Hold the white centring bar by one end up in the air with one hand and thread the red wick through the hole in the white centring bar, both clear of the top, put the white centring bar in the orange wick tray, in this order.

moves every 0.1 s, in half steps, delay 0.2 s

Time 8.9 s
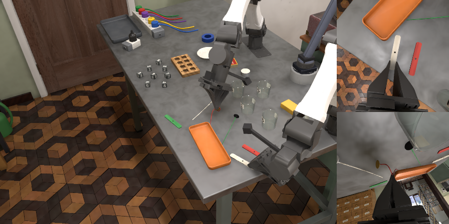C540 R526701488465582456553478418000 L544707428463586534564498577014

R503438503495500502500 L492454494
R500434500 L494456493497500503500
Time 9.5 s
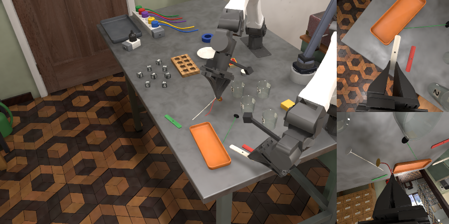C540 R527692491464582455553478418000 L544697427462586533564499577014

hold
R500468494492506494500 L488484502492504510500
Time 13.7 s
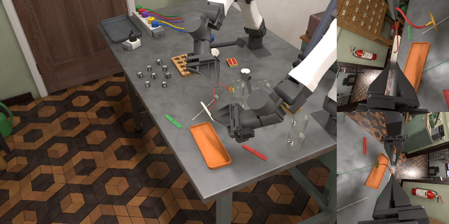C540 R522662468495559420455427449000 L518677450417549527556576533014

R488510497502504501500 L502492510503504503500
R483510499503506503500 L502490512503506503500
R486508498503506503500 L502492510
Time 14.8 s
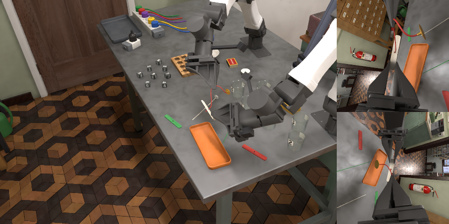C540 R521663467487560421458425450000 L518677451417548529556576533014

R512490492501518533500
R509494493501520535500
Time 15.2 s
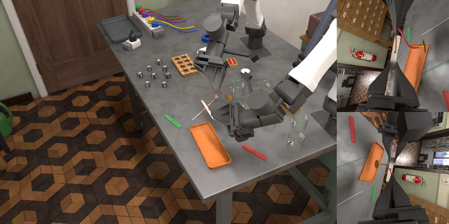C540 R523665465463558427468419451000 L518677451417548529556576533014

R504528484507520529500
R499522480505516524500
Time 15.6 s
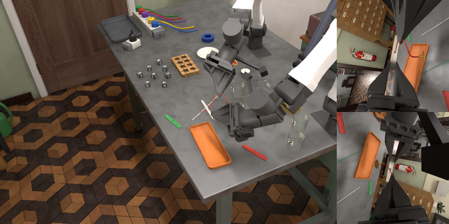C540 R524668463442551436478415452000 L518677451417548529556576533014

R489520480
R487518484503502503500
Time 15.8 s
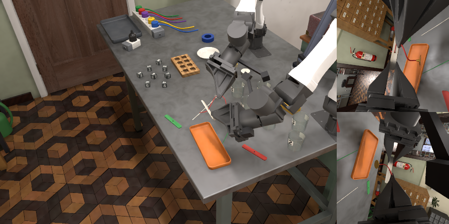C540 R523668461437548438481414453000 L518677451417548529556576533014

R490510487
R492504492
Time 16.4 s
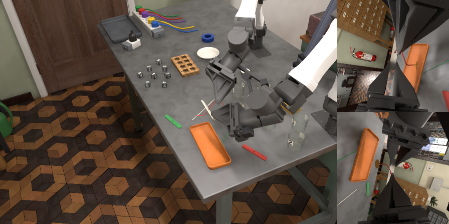C540 R522671459436548440482414452000 L518677451417548529556576533014

hold
hold
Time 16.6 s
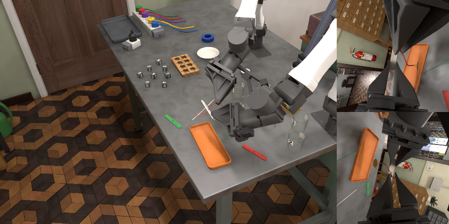C540 R522671459436547440482414452024 L518677451417548529556576533014

R492502499
R487504505
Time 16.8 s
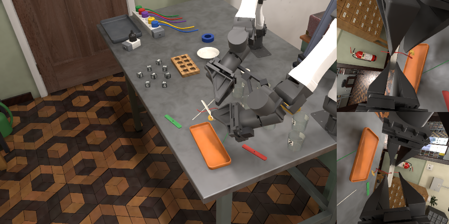C540 R521671459436547440482414452030 L518677451417548529556576533014

R484506517
R482506534
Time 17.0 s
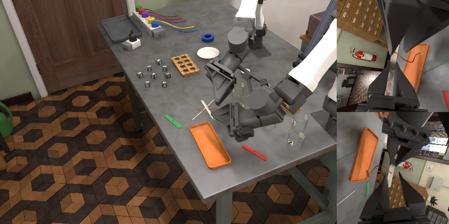C540 R521671460435547440482414452030 L518677451417548529556576533014

R480492548
R481466557
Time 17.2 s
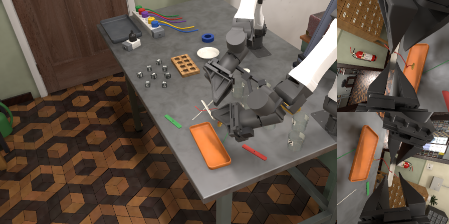C540 R520673461435547440482414452030 L518677451417548529556576533014

R480442565 L503500508497504501500
R478428575 L509510510492506499500
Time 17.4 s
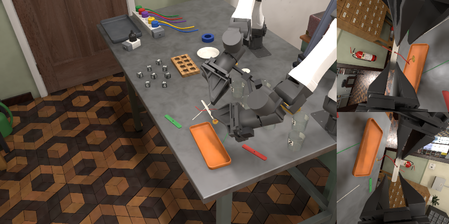C540 R518674466435549442481416450030 L518677451417548529556576533014

R475430581 L514522514484506498500
R476440583 L517532516478508495500
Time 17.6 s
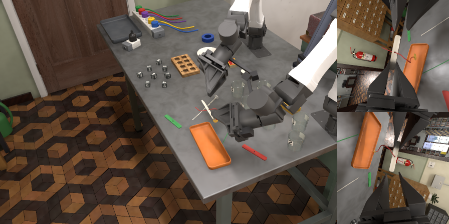C540 R515669473435548441482415451030 L518677451418548530556576532014

R481452583 L521538517476508495500
R482460581 L519538517474508494500
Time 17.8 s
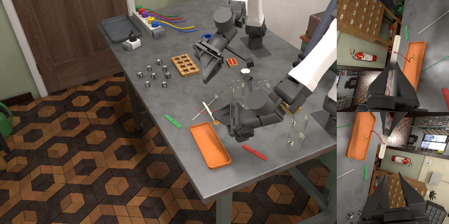C540 R513661480435546440482414453030 L519680452419551528557578526014

R485466572 L519536517477506493500
R489474554 L514526512483506495500
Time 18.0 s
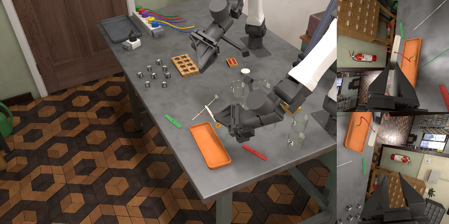C540 R510657488435546440482414453030 L521684454420554526559578518014

R493482534 L512518507488504497500
R499492519
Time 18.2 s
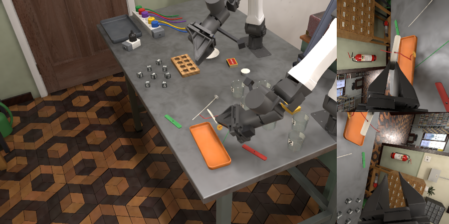C540 R508654494435546440482414453030 L522687455422558524561578511014

L505504504496500498500
hold
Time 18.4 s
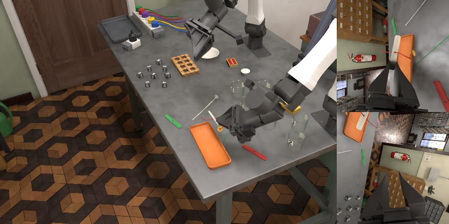C540 R508652496435546440482414452030 L523688455423559523562578508014

hold
hold
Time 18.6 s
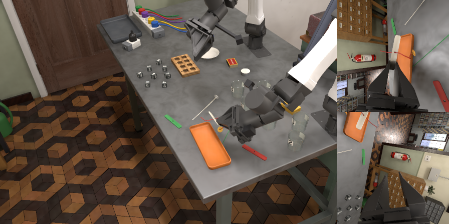C540 R507653496435547440482414452030 L523688455423559522562578508014

L502518501501502498500
L499534497502504496500
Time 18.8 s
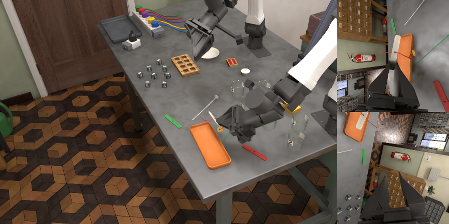C540 R507653496435547440482414452030 L523689455423560523562578508014

L492542492503508493500
L486540481505508489500
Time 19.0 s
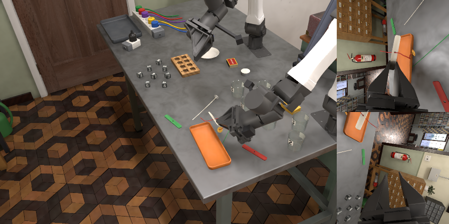C540 R507653496435547440482414452030 L523690455423560523562578507014

L478534469504508491500
L476530464503510493500
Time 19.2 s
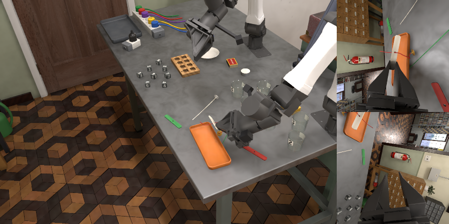C540 R507653496435547440482414452030 L522694454426562526565575507014

L479530467503508493500
L483532473505508493500
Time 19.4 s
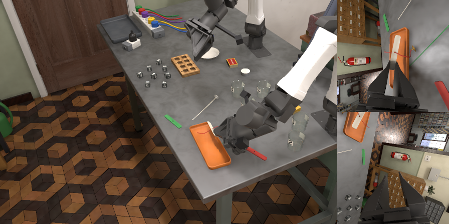C540 R507653496435547440482414452030 L521697452428564527568573506014

L488530482
L490524487
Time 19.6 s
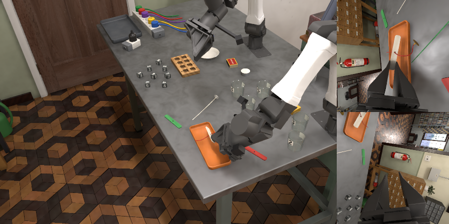C540 R507653496435547440482414452030 L518700448431566530570571505014

L495520496501502498500
L498518499
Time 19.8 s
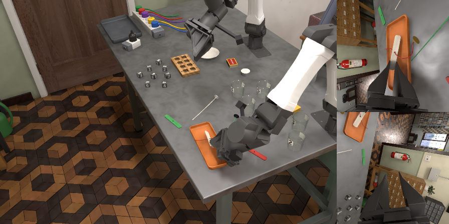C540 R507653496435547440482414452030 L517703447432566532571570504014

L500516500
hold
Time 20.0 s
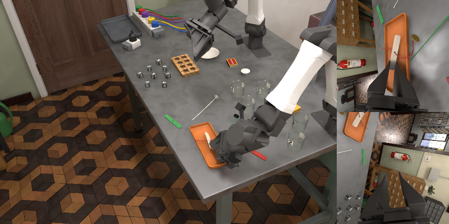C540 R507653496435547440482414452030 L517705447433567533571570504014

hold
hold
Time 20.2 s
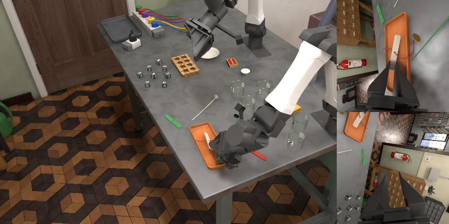C540 R507653496435547440482414452030 L516705447432566532571570504014

L506512502502500496513
hold
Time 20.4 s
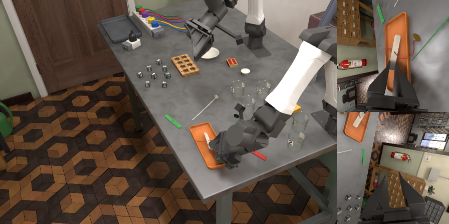C540 R507653496435547440482414452030 L516705447432566532571571504014

hold
hold
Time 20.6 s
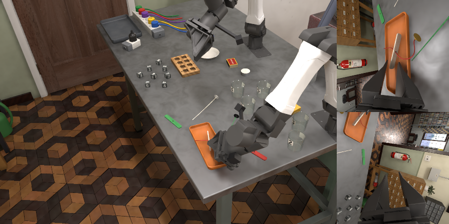C540 R507653496435547440482414452030 L516705447432566532571571504027

L509510499
L517498490
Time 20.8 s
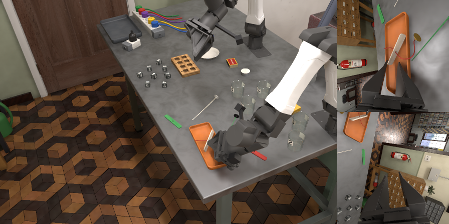C540 R507653496435547440482414452030 L516705447432566532571571504027

L525482480
L530458469
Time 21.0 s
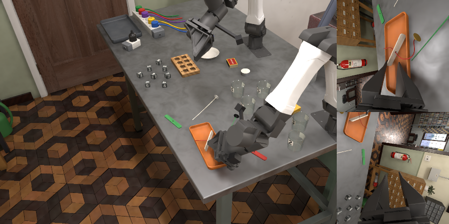C540 R507653496435547440482414452030 L516705446432566532571571504027

L527430466
L523404464
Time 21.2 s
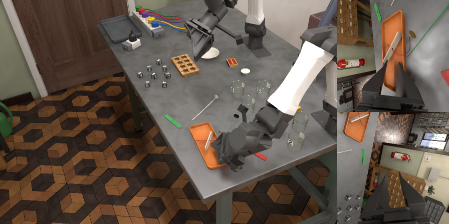C540 R507653496435547440482414452030 L520705444434568533573568505027

L522394468
L521406476
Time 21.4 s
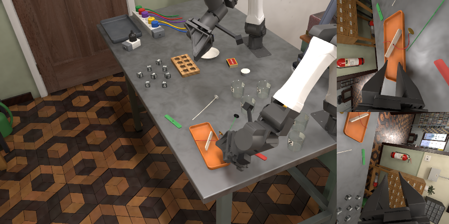C540 R507653496435547440482414452030 L523699441435568533573568505027

L518430483
L512460492
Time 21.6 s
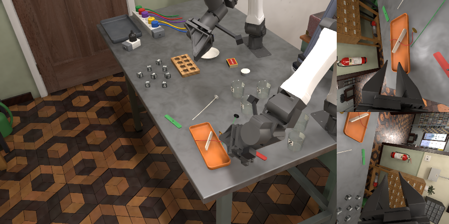C540 R507653496435547440482414452030 L525689438434568532572569505027

L503478497
hold
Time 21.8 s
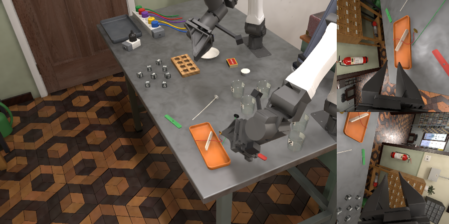C540 R507653496435547440482414452030 L527685437434568533573569505027

hold
hold
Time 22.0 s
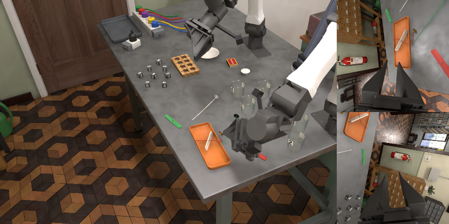C540 R507653496435547440482414452030 L527684437434568533573568505027

hold
hold
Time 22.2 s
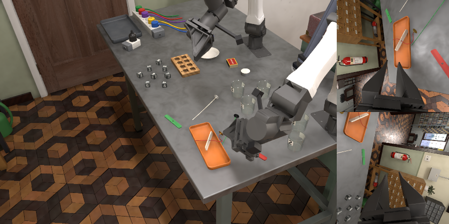C540 R507653496435547440482414452030 L527684437434568533573568505027

hold
hold
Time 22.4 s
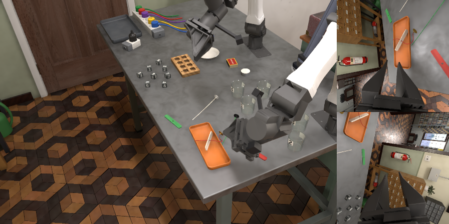C540 R507653496435547440482414452030 L527684437434568533573568505027

hold
hold
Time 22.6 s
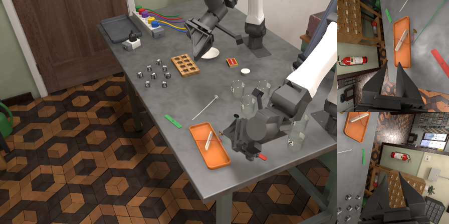C540 R507653496435547440482414452030 L527684437434568533573568505027

done
